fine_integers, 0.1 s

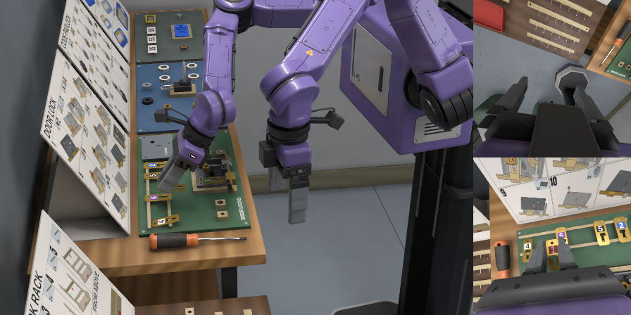R 591 -11 62, 55 -8 -83, -15 -99 -1, 25. L 447 381 243, 0 0 -100, 0 -100 0, 94. Base. Camera 818 1435 993, -22 -83 -51, -96 27 -1
59084,-1141,6215,29643,-2271,8931,2475,44673,38130,24268,31402,-8,-22,9400,0,0,0

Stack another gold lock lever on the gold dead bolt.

53253,-4805,6405,29613,-2291,8795,0,44644,38065,24307,31422,-2,-2,9400,-3,0,2
